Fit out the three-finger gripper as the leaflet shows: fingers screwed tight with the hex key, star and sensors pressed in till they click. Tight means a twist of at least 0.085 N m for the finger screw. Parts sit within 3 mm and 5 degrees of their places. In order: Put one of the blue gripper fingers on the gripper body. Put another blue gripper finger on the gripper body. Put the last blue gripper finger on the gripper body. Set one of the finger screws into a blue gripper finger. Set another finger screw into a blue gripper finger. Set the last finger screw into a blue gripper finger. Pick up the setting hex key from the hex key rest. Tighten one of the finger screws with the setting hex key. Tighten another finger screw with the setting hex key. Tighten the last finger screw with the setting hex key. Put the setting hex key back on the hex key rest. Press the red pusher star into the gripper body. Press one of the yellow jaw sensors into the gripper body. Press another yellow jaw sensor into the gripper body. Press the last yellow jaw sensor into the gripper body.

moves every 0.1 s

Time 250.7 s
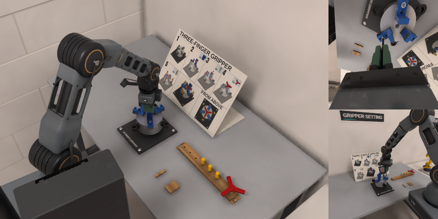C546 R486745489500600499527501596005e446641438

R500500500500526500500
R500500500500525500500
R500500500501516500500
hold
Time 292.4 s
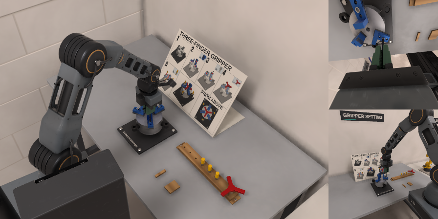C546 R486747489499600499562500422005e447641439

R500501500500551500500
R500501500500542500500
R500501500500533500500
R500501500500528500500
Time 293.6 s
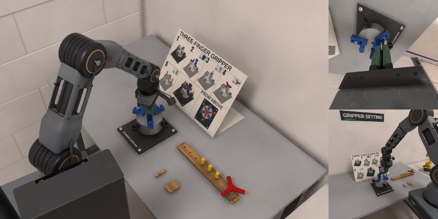C546 R486747489500600500464499407005e447641439

R501491499500495500500
R503482498500497500500
R515490493500491500500
R530505488500482500500
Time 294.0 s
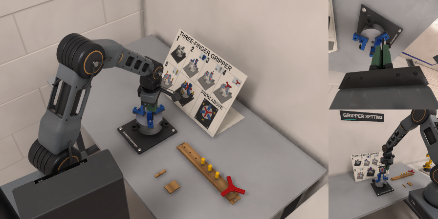C546 R490743487499600500477500403005e446640437

R539520484500477500500
R542527483500476499500
R543531482500475499500
R542531482500475499500
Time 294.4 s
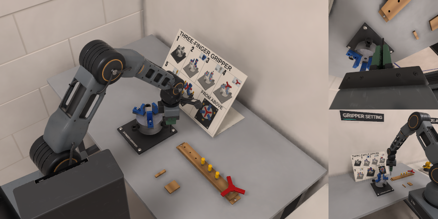C546 R506753480499600500509500400005e459647439

R538530484500476499500
R533528486500479499500
R521525491500488499500
R509521496
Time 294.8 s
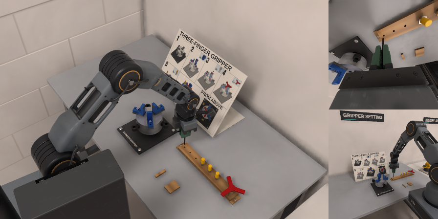C546 R520765474499600500536500407005e470657439

R501512499
R500504500
hold
hold
R500501500500499500500
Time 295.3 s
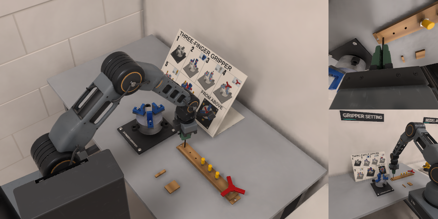C546 R520768474500600500537500407005e471658440

R499502500
R499504500
R500505500
R500505500
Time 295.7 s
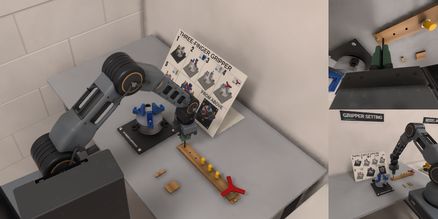C546 R520770474500600500538500407005e472659441

R500505500
R500504500
R500504500
R500503500
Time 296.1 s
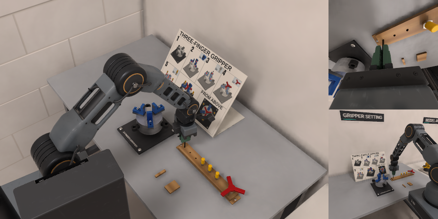C546 R520772474500600500538500407005e472660441

hold
hold
R500501500500500500530
hold
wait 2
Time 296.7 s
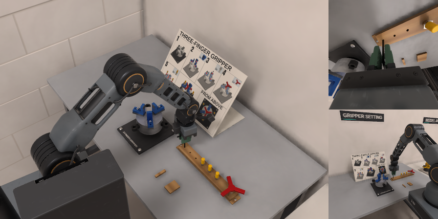C546 R520772474500600500538500407016e472661441

hold
hold
hold
hold
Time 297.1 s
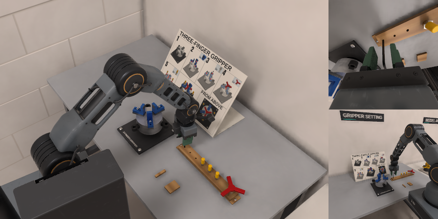C546 R520772474500600500538500407035e472661441

R500493500
R500481500
R501474498501494499500
R503476495502484497500
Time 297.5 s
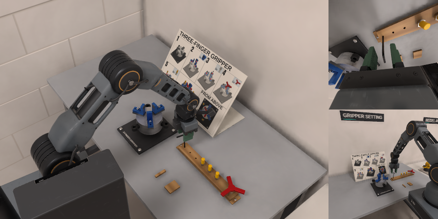C546 R520764473501600501544500410035e470657439

R505483492503472495500
R506492490504461494500
R506499489506456494500
R505502489507456495500
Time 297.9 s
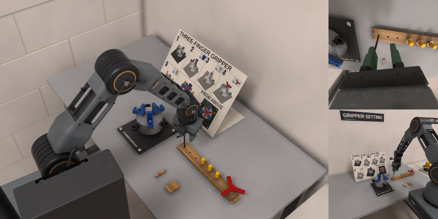C546 R523761469506599512586501449035e468652434

R504505490508459496500
R503510493511464497500
R502514494513467498500
R500518497516469499500
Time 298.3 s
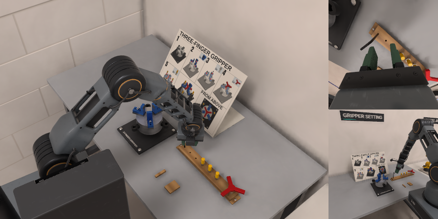C546 R524766466499595532600501500035e473654429

R498524500520470502500
R498525502520474503500
R498520502516480504500
R498513501510487503500
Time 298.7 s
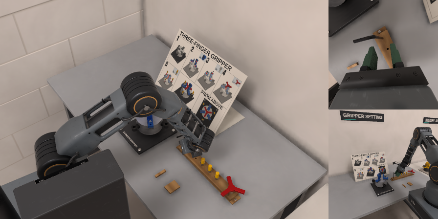C546 R523775467482584551595501532035e484665426

R499506500505494501500
hold
hold
R497501506500500499486
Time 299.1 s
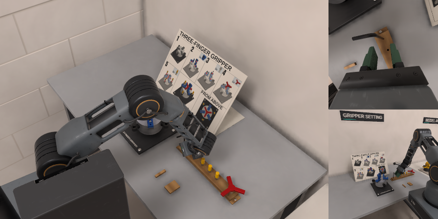C546 R523776467479582554593500537035e485668425

R495503512
R494503514500500498500
R495503512
R497501507
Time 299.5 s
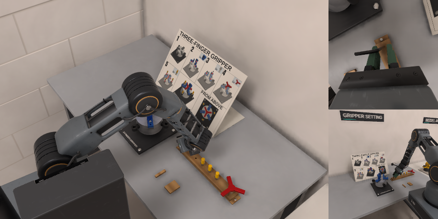C546 R521778472480582554593498537021e484668429

hold
R500500500
R500500500500500499480
R500500500
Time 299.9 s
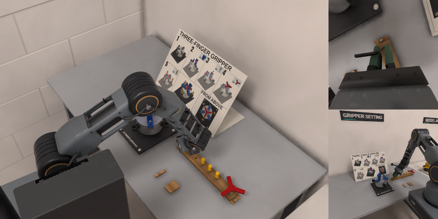C546 R521778473481582554593497537007e484668429

hold
hold
hold
hold
R499487499
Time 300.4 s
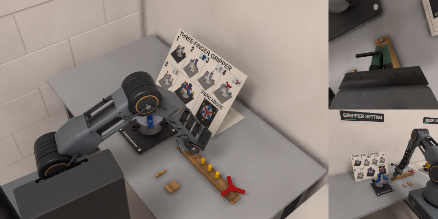C546 R521777473481582554593497537005e484668429

R499475498499502500500
R497477492494513498500
R496488487487525497500
R495497485484530498500
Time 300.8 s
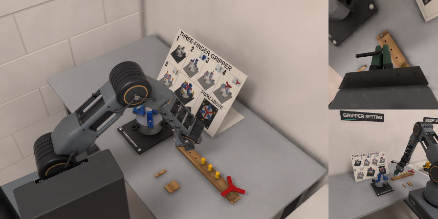C546 R519769469496589546599498513005e477657428

R495502485483531499500
R495504484483530500500
R494504486485528502500
R494504488487526504500
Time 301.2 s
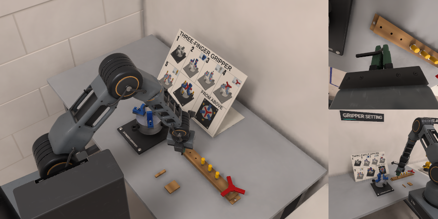C546 R517771463508597525597499475005e471652430

R494504487488525505500
R492504486487529508500
R489505483486534511500
R488506481485537514500
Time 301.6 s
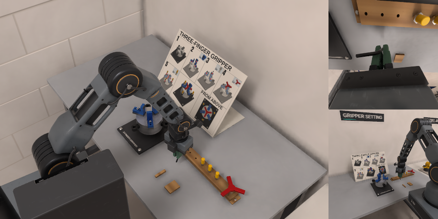C546 R513773455499600499572500431005e471653433

R486506480486540518500
R484506480487543521500
R484506481490544523500
R484505482495544524500
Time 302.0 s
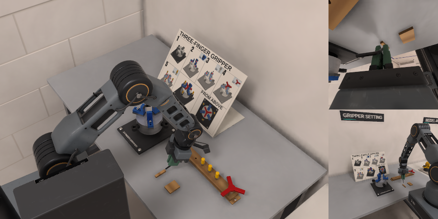C546 R506776447464593494516500401005e477660431

R484504484499544524500
R485504486503544524500
R486504487507544523500
R488504488510543522500
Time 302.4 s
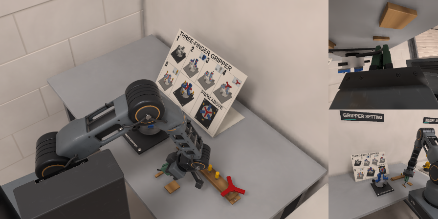C546 R500777441442577527459501409005e486666419

R490504490513540519500
R493507492512533514500
R496513494507519507500
R497515496503508502500
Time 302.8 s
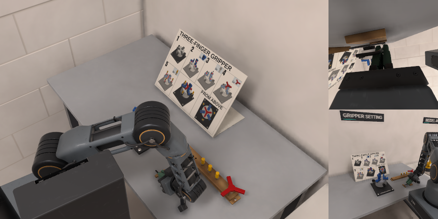C546 R497780438449557564422500438005e491673406

R499509499
hold
hold
R500500500
R500502500
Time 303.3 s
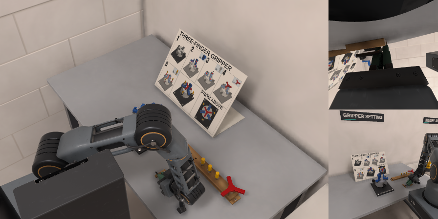C546 R497783437451556566420501440005e492675405

R500503500
R500504500
R499504499
R500500500
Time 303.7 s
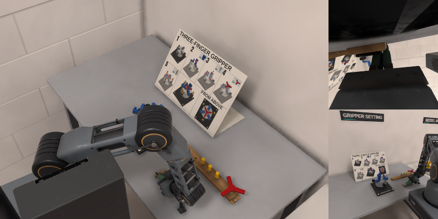C546 R497784437450556566420501440005e493677405

R500499500
hold
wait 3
R500500500500500500523
hold
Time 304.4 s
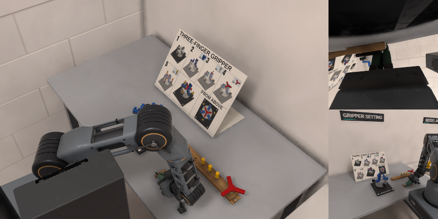C546 R497784437450557566420501439005e493676405

hold
hold
hold
hold
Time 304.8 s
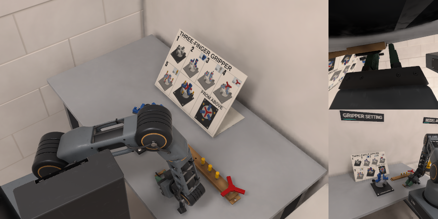C546 R497784437450557566420501439028e493676405

R500499500
R500490500
R502478499500499500512
R514477493495488495500
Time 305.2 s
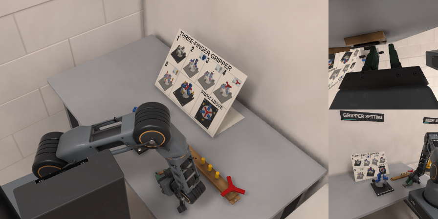C546 R497779437450557566421501439028e491672405

R529485485489473488500
R541491480487464482500
R547492477487460479500
R550492477490459476500
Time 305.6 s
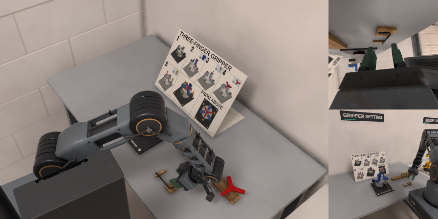C546 R513774429444578527458502409040e488668411

R552492478493458474500
R553492479497458473500
R553491480501458473500
R552491482505459475500
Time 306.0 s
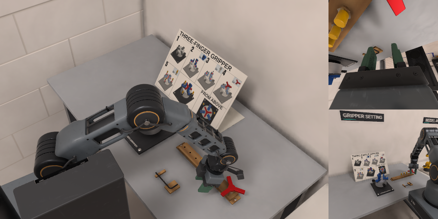C546 R535770419473596496519502402040e486665414

R549491484508461477500
R536499489507472483500
R520508494504484490500
R509510498502493496500
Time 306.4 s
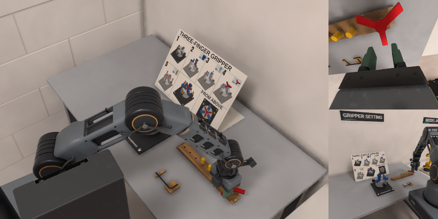C546 R550770414498600500558501418040e487665410

R503504499
hold
hold
R499508499500499499500
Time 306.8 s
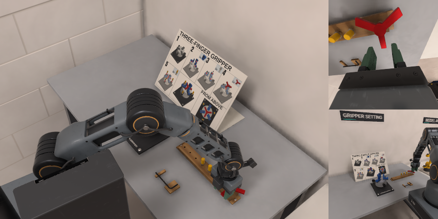C546 R551771414499600500559501419040e487666410

R499515498
R498517498
R499514498
R499509499
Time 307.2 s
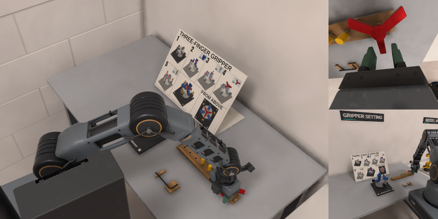C546 R550777413500600500560500420040e489669409

hold
hold
R500500500500499500460
hold
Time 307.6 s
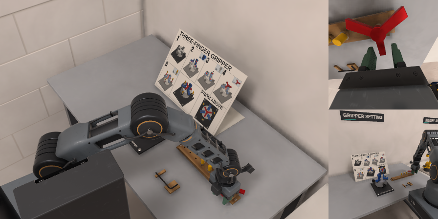C546 R550778413500600500561500420040e489670409

hold
hold
hold
hold
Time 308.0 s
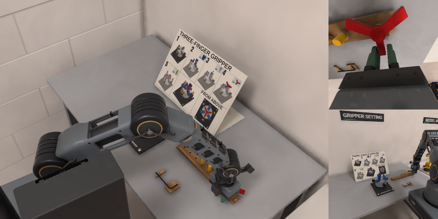C546 R550778413500600500561500420017e489670409

hold
hold
hold
hold
R500488500
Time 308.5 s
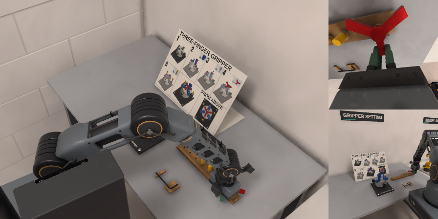C546 R550778413500600500561500420013e489670409

R498475502
R492464508
R484460517
R473467529
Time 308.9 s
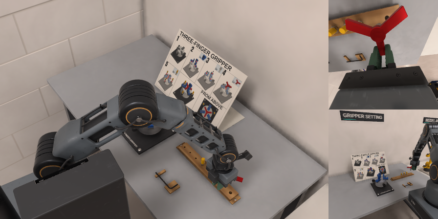C546 R545763418500600500561500420013e483659411

R464477538
R461482541
R461482542
R461482541
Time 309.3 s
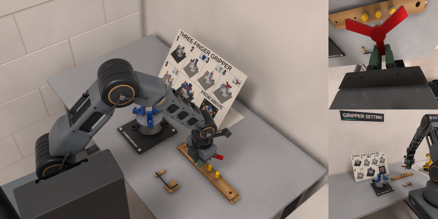C546 R531755434500600500561500421013e471648418

R460482542
R460482542
R461482542
R462482542
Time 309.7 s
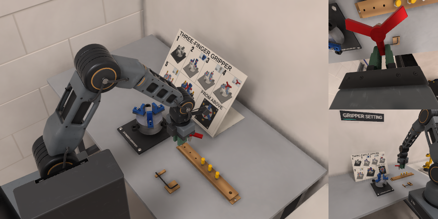C546 R512747454500600500561499420013e458641424

R461482542
R460482542500500501500
R461482542
R461482542
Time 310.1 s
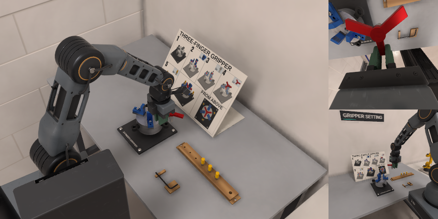C546 R495739473500600499561499420013e447637428

R461483542
R461487543501500501500
R462493541
R470511533
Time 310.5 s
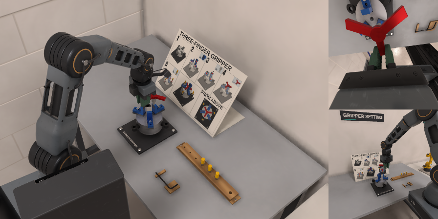C546 R479735490500600499561500420013e440636432

R479529522
R490541512
R496544504
R499537500
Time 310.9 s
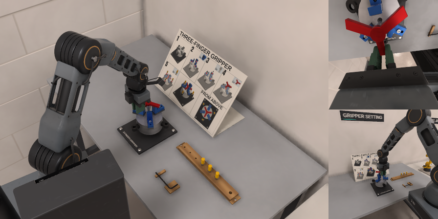C546 R475750494499600499561500420013e443642442

R500527500
R500514500
hold
hold
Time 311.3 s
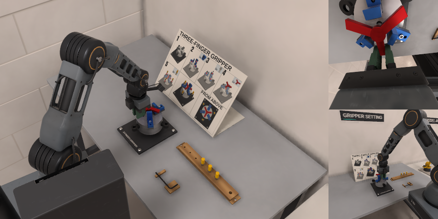C546 R475757494499600500561500420013e445645446

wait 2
R500501500
R501503501
R501505501
R501505500
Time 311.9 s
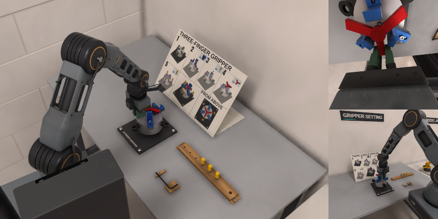C546 R475758495499600500561500420013e446646447

R500505499
R499505499
R499505499
R500505500
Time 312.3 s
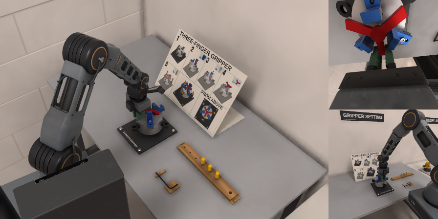C546 R475761495500600500561500421013e446646448

R500506500
R500506500
R500505500
R500506500
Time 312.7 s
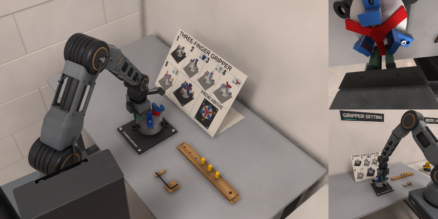C546 R475762495500600500561500420013e447647449

R500507500
R500510500
R500512500
R501500501500500500500
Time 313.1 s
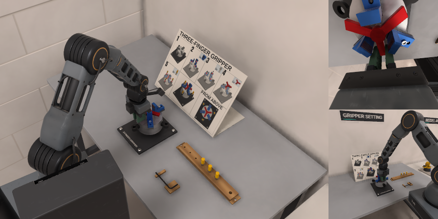C546 R475763495500600501561500420013e447648449

R501499501499500501500
R501500501500500500500
hold
hold
hold
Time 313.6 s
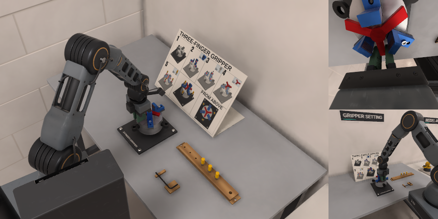C546 R475763495499600500561500420013e447648449

R501499500500500500500
R501498500
hold
R500498500
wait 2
R500500500500500500500
